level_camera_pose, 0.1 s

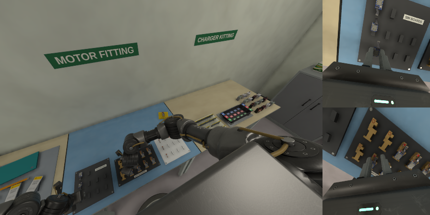R -201 759 215, -23 97 7, 29 0 96, 26. L -437 750 70, -14 95 28, 90 0 44, 18. Base. Camera 795, 0 71 71, 100 0 0
R450690304477597507529500596026 L391687267486595528590500544018 B500500500

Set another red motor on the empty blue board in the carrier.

R456687306477597508531500595026 L400687275486595528590500544016
